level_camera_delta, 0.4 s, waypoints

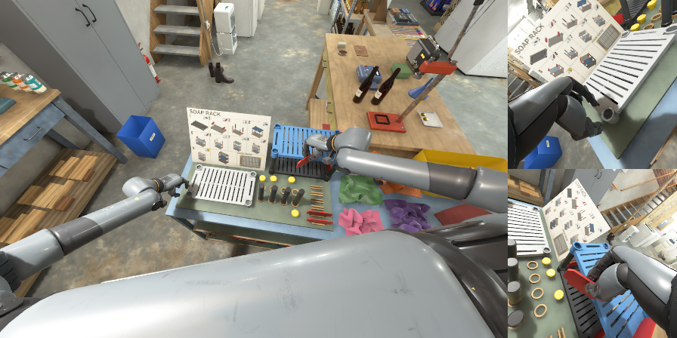R 226 588 416, -3 100 1, -53 -2 85, 0, tips 17 38 123, 24 53 125, 6 53 124, -13 42 57. L -340 749 336, -1 100 0, -48 0 -88, 19, tips 16 -22 123, 26 -71 125, 6 -44 75, -13 -40 66. Base. Head -10 59. Camera 856, 0 86 52, 100 0 0

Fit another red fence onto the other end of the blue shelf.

R462474554501466501500t502517494i499489495m500494497r500501499 L500500500500500500501t500500500i500499500m500500500r500500500 B500500500 E501500
